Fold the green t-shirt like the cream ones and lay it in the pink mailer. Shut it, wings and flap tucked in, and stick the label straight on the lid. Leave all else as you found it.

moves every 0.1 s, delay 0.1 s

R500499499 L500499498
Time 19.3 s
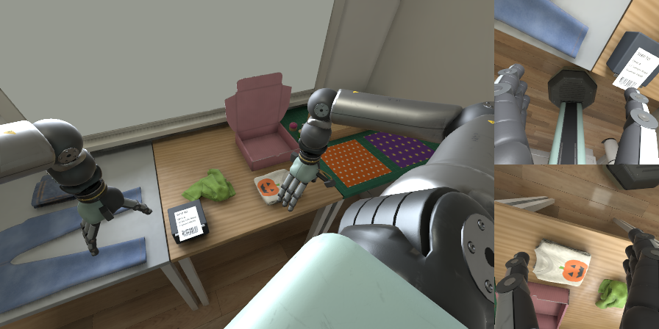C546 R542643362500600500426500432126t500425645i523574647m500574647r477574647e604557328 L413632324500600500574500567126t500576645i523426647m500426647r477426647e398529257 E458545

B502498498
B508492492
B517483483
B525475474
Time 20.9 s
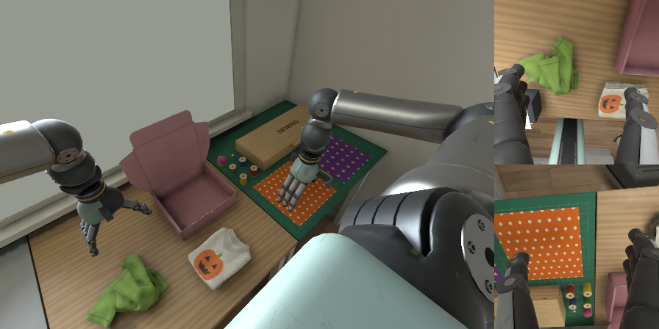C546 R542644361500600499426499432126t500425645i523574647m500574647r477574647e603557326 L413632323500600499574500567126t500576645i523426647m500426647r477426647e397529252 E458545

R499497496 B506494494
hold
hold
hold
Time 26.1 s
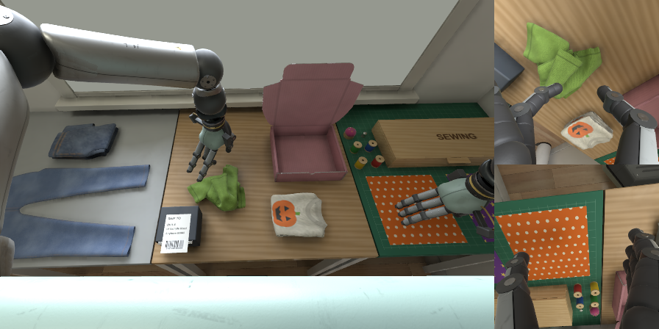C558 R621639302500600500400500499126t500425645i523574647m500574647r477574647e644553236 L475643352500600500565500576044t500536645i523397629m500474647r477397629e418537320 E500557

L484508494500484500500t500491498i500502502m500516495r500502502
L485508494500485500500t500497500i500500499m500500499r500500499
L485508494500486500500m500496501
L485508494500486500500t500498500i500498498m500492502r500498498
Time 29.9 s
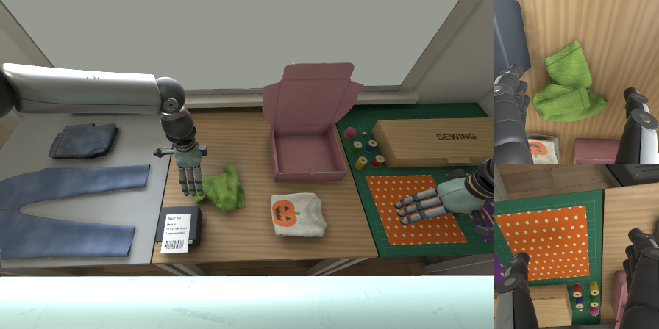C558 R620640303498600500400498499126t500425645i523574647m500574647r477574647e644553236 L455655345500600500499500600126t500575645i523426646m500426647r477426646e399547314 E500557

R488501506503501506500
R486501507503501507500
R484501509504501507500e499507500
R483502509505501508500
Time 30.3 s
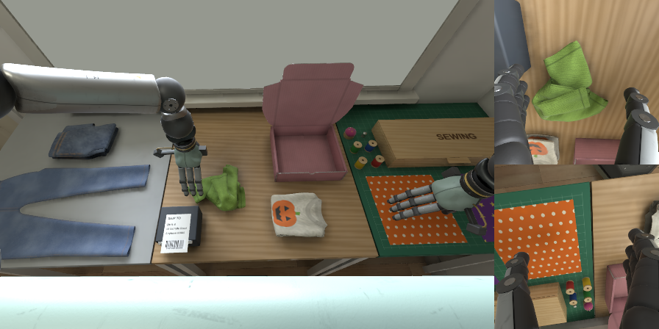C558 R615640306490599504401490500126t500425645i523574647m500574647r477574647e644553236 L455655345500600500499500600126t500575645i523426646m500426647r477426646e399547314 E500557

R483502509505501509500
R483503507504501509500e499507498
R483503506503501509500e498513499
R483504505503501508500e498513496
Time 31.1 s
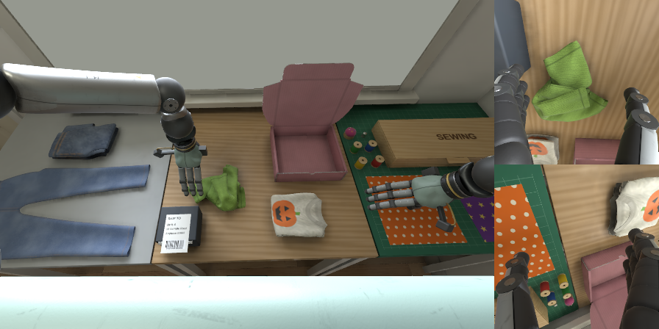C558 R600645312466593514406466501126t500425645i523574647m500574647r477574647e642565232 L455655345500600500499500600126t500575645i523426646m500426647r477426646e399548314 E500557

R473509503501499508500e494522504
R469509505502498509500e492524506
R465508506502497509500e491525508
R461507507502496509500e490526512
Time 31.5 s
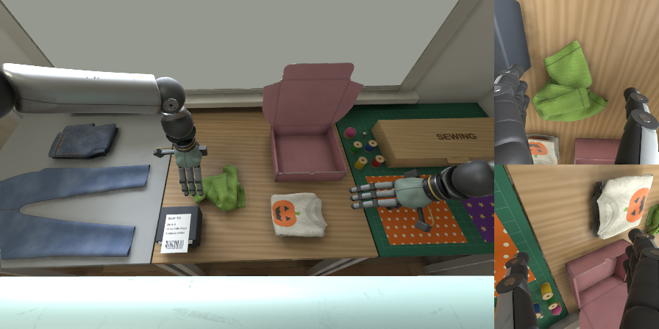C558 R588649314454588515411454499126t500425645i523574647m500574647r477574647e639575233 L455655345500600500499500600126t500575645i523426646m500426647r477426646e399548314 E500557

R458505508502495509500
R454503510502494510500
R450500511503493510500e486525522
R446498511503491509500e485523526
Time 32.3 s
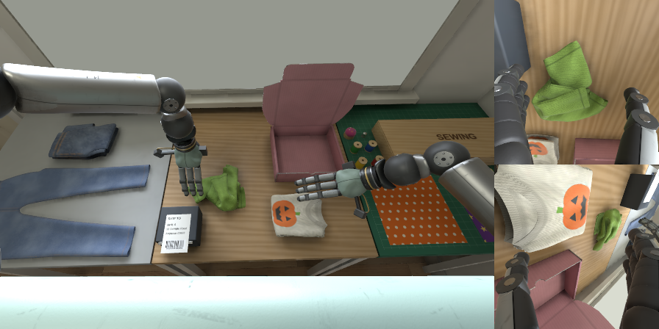C558 R546650323430571508429433476126t500425645i523574647m500574647r477574647e628595251 L455655345500600500499500600126t500575645i523426646m500426647r477426646e399547314 E500557

R442486505505486505500e479509540
R443485502505485504500e477505542
R445483500506484503500e476500543
R449484497506484502500e477496542
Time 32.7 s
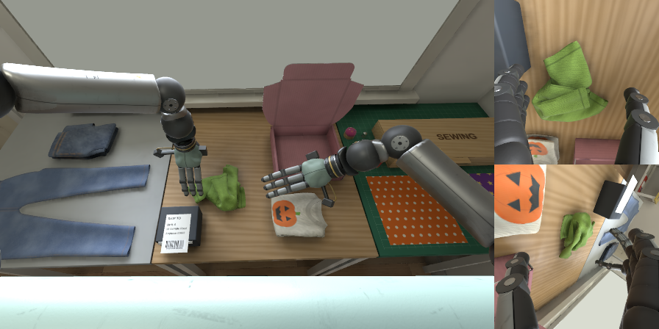C558 R520644325424565497442430457126t500425645i523574647m500574647r477574647e618599268 L455655344500600500499500600126t500575645i523426646m500426647r477426646e399547313 E500557

R452484495507483501500e476492543
R457486494507483499500e476488542
R461487492507484498500e475483541
R466490491508484496500e476479539 L500499499
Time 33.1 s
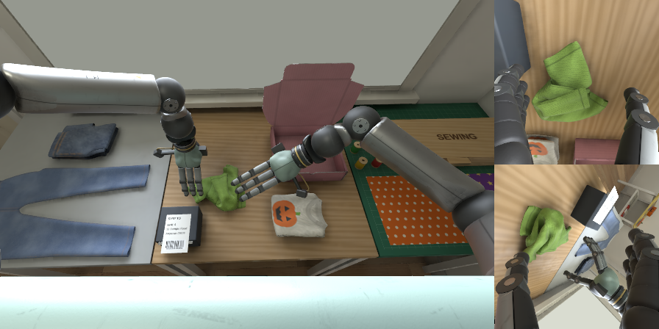C558 R500637323426565484457435438126t500425645i523574647m500574647r477574647e608595286 L455655344500600500499500600126t500575645i523426646m500426647r477426646e400547313 E500557

R471492491508484495500e475476538
R476494492508484494500e475473535
R482496493508485493500e476471532
R487498494509486492500e476469529
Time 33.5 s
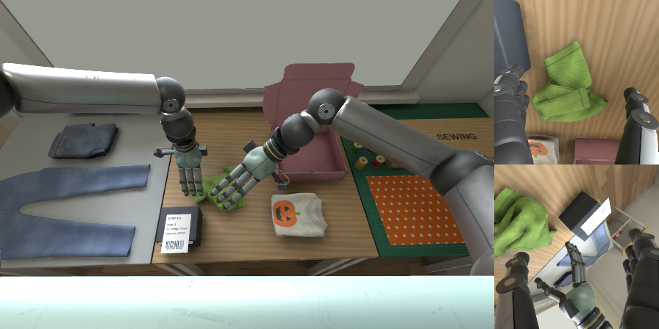C558 R487635320436572475470446422126t500425645i523574647m500574647r477574647e598585302 L456655344500600500499500600126t500575645i523426646m500426647r477426646e400547313 E500557

R492500496509487491500e477468526
R496500498509488490500e477466523
R501502501509489490500e478466520
R504502503509489490500e479466517
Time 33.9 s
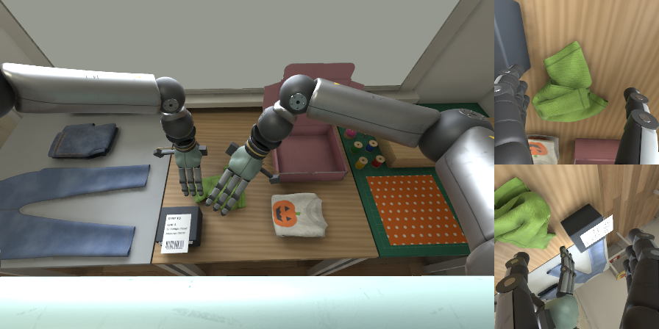C558 R484635318451583474480461410126t500425645i523574647m500574647r477574647e589571313 L456655344500600500499500600126t500575645i523426646m500426647r477426646e400547313 E500557

R507502505508490490500e480467514
R510501508508492490500e480467512
R512501510508493490500e481468510
R513501511508493490500e482470508
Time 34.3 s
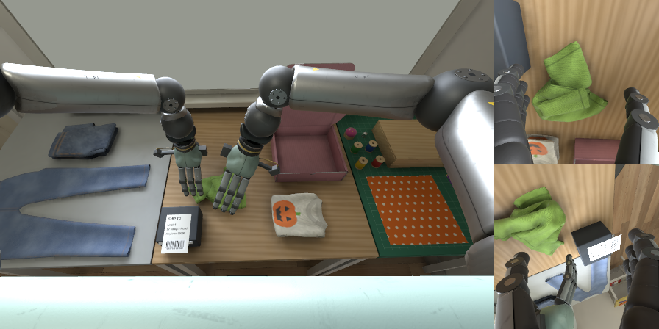C558 R487637321468593479489475404126t500425645i523574647m500574647r477574647e581557319 L456655344500600500499500600126t500575645i523426646m500426647r477426646e400547313 E500557

R514500512508494490500e483472506
R515498513507495491500e486475503
R515497513507496492500e488475502
R515497512506497492500e487479501
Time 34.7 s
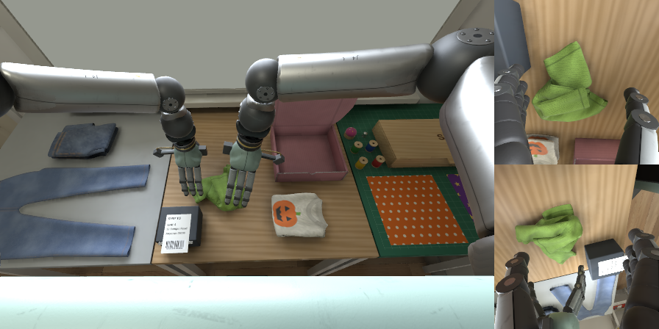C558 R493637327483598488496487401126t500425645i523574647m500574647r477574647e574544322 L456654344500600500499500600126t500575645i523426646m500426647r477426646e400547313 E500557

R513496511506497493500e489482501
R512497510505497494500e490486500
R511496510504498495500e491485499
R510497507503499495500e493489499
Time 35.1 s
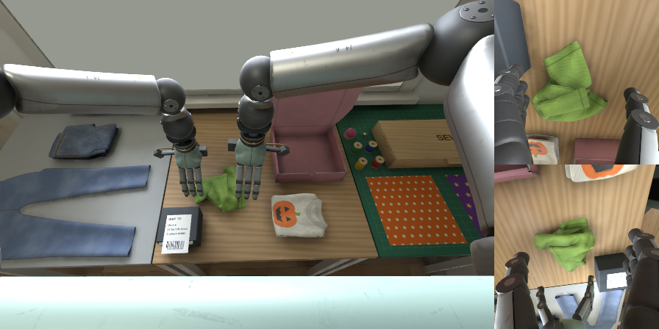C558 R499637333494600496500496400126t500425645i523574647m500574647r477574647e570536322 L456655344500600500499500600126t500575645i523426646m500426647r477426646e400548313 E500557

R507496505503499497500e494494500
R505497503502499498500e496494500
Re497498500
hold
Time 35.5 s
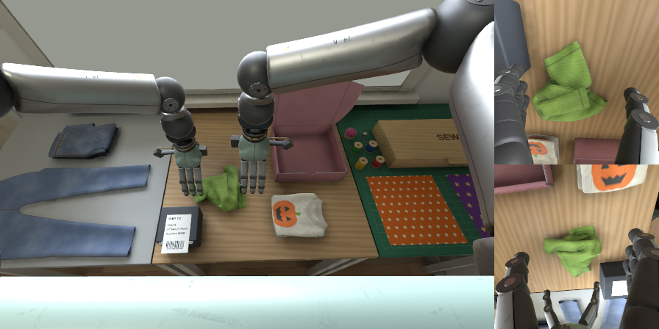C558 R502635336499600500501500400126t500425645i523574647m500574647r477574647e568532321 L456655344500600500499500600126t500575645i523426646m500426647r477426646e400547313 E500557

hold
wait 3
R501499498
hold
hold
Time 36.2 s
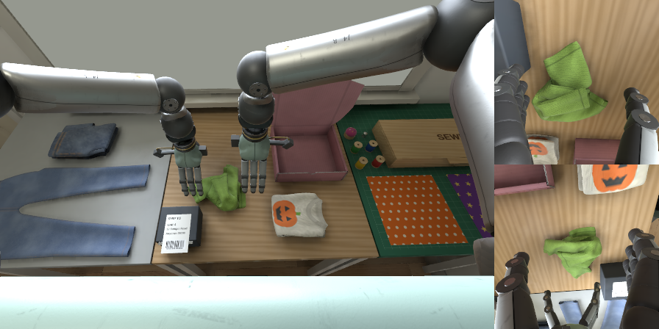C558 R502635336500600500501500400126t500425645i523574647m500574647r477574647e568531321 L456655344500600500499500600126t500575645i523426646m500426647r477426646e400547313 E500557

Li500501500r500501500
R501502499t500503500i500496500m500496500r500496500 L500501499t500496500i500504500m500504500r500504500
R501506499t500507500i500493500m500493500r500493500 L500503498t500492500i500508500m500507500r500508500
R500508499t500510500i500491500m500491500r500491500 L500503498t500490500i500510500m500510500r500510500
R500508499t500510500i500490500m500490500r500490500 L499503498t500490500i500510500m500510500r500510500
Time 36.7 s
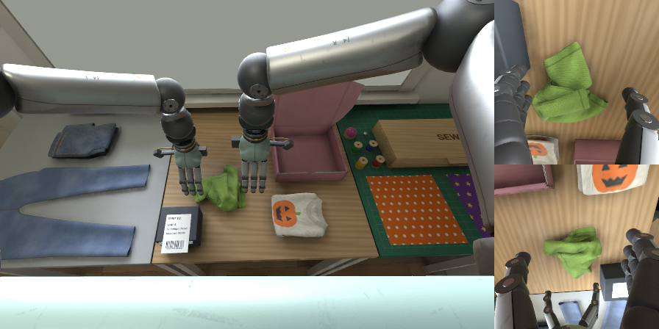C558 R503636336500600500501500400124t500428645i523569647m500569647r477569647e568532322 L455656344500600500499500600123t500571645i523430647m500430647r477430647e400548313 E500557

R500507499t500509500i500490500m500490500r500490500 L499504498t500491500i500510500m500510500r500510500
R500507499t500507499i500489499m500489499r500489499 L500504498t500493500i500510500m500510500r500510500
R500509499t500506499i500489499m500489499r500489499 L500504498t500494500i500511500m500511500r500511500
R500510499t500506500i500489500m500489500r500489500 L500504498t500494500i500511500m500511500r500511500
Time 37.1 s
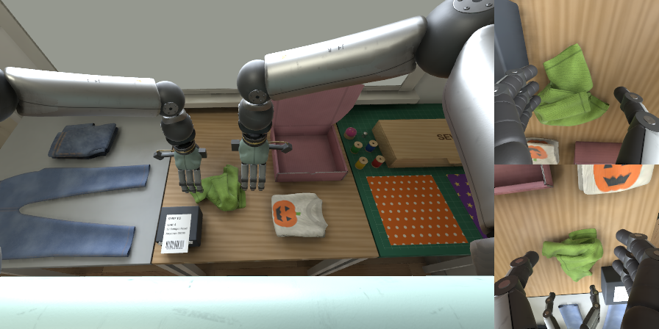C558 R502640336500600500501500400100t500439646i523557647m500557647r477557647e568535322 L455657344500600500499500600099t500560646i523443647m500443647r477443647e400549313 E500557

R500510499t500507499i500490500m500490500r500490500 L499504498t500493500i500511500m500511500r500511500
R500509499t500508499i500489500m500489500r500489500 L499504498t500492500i500511500m500511500r500511500
R500510498t500509500i500489500m500489500r500489500 L499505498t500491500i500512500m500511500r500512500
R500511498t500510500i500488500m500488500r500488500 L499505498t500491499i500512500m500511499r500512500
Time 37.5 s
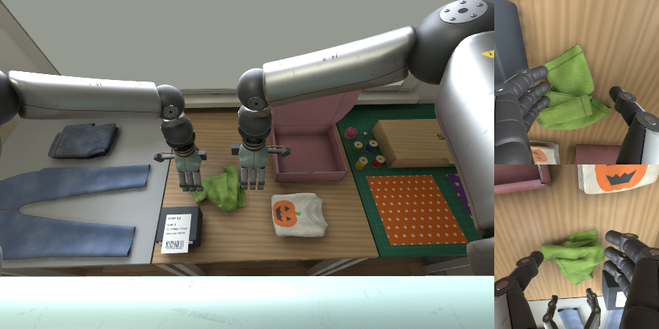C558 R502644336500600500501500400079t500446645i523544646m500544646r477544646e567538322 L454660343500600500499500600079t500553646i523457647m500456647r477457647e399550313 E500557

R500511499t500510500i500488500m500488500r500488500 L499505498t500490499i500512500m500511500r500512500
R500511500t500510500i500488500m500488500r500488500 L499505498t500490500i500511500m500511500r500511500
R500512500t500510500i500495500m500495500r500495500 L499505498t500490500i500505500m500505500r500505500
R500512499t500510500i500495500m500495500r500495500 L499506498t500490500i500504500m500505500r500504500
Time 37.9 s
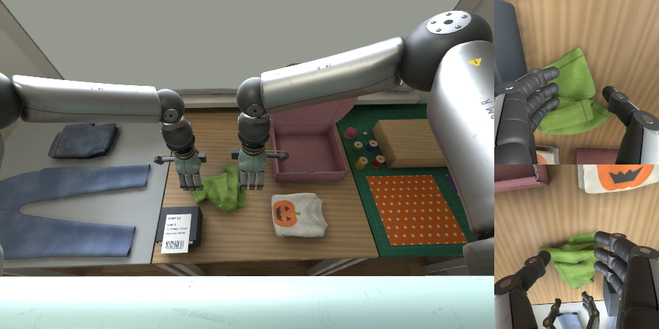C558 R502649336500600500501500400058t500455645i523531647m500531647r477531647e565541323 L454662343500600500499500600059t500544645i523469647m500468647r477469647e399552313 E500557

R500512499t500511500 L499506497t500489500
R500512499t500505500i500499500m500499500r500499500 L499505497t500499500m500501500
R500512499t500506499i500496499m500496499r500496499 L499505498t500494499i500504499m500505499r500504499
R500512499t500501500i500499500m500499500r500499500 L499506498t500498500i500501500m500501500r500501500
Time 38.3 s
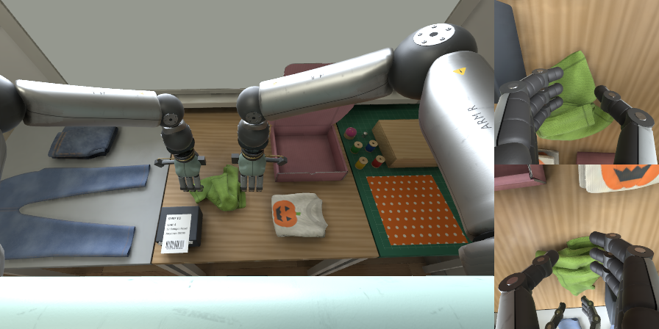C558 R501655336500600500501500400040t500467645i523525646m500525646r477525646e564545323 L453665342500600500499500600041t500533645i523474647m500474647r477474647e399553312 E500557

R500512499t500504500 L499506497t500495500i500499500r500499500
R500511499i500499500m500499500r500499500 L499506498t500497500i500499500m500499500r500499500
R500511500t500510498i500496499m500496499r500496499 L499505498t500492498i500503499m500503499r500503499
R500511500t500502500i500501500m500501500r500501500 L500505498t500498500i500499500m500499500r500499500
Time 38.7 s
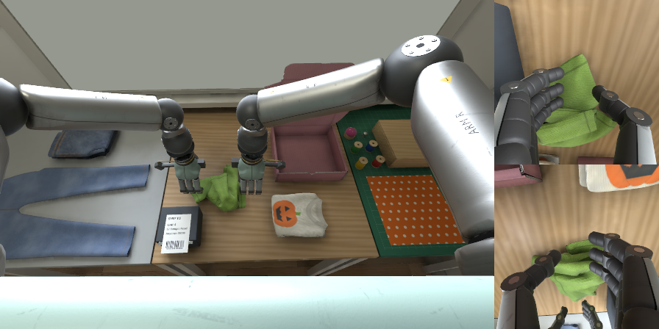C558 R501660336500600500501500400036t500470645i523524646m500524646r477524646e563549323 L452668342500600500499500600037t500530645i523475647m500475647r477475647e399555312 E500557

R500510499t500501501e494504500 L500505498t500499500
R500510499t500499501e494505500 L500505498
R500509499 L499504498i500499500r500499500
R500509498 L499504498
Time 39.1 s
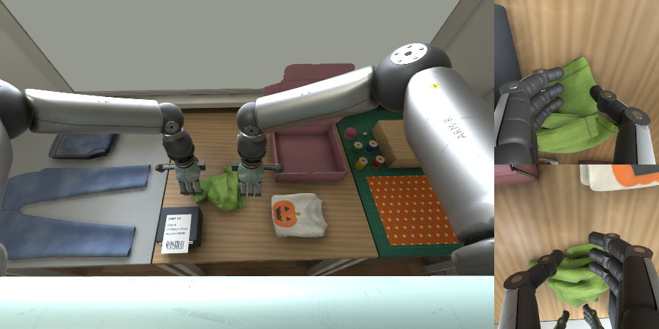C558 R501666336500600500501500400033t500473645i523524646m500524646r477524646e561552323 L452671341500600500499500600034t500527645i523475646m500475646r477475646e399557312 E500557

R501508499 L499503498
R501508499500500499500 L500503498
R500508500 L500503498
R500508499 L500504498
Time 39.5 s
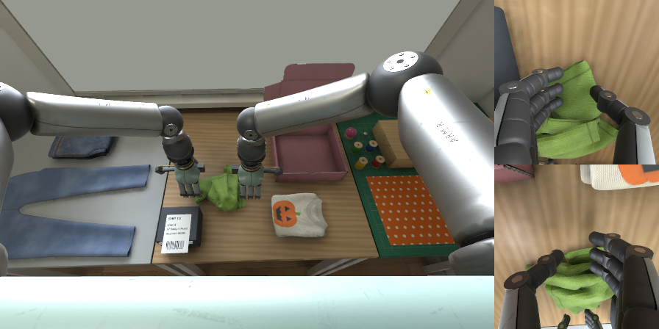C558 R500670336500600500501500400033t500473645i523525646m500525646r477525646e560554323 L451673341500600500499500600035t500527645i523474646m500475646r477474646e399558312 E500557

R500507499 L499504498
R500507499 L500503498
R499505499 L500502499
R498504499 L500502499
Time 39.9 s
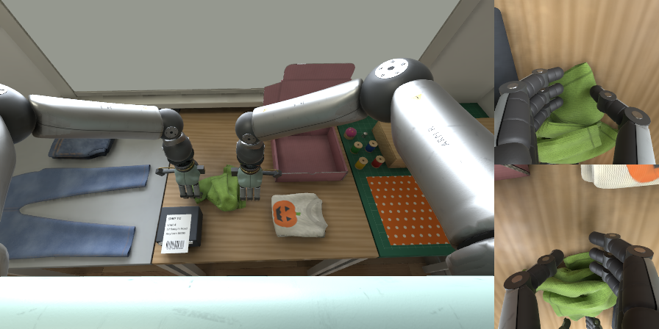C558 R500674336500600499501499400033t500473645i523525646m500525646r477525646e558557322 L451675340500600500499500600035t500527645i523474646m500475646r477474646e399559312 E500557

R497503499 L500501499
R497503499 L501502499
R496503499 L501502499
R495503499 L501502499
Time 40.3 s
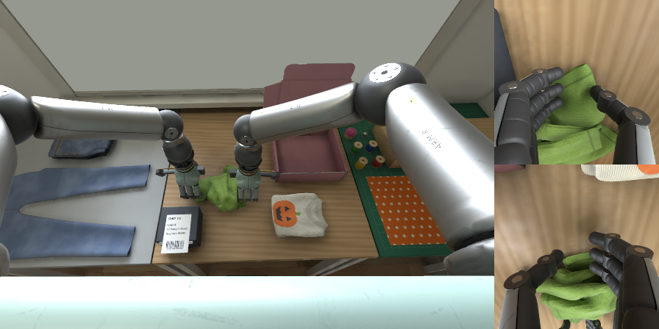C558 R499675336500600500501500400033t500473645i523525646m500525646r477525646e557558322 L451676341500600500499500600035t500527645i523474646m500475646r477474646e400560312 E500557

R494502499 L501502499
R494502499 L501503499
R495502499 L500503499
R497503499 L500502499
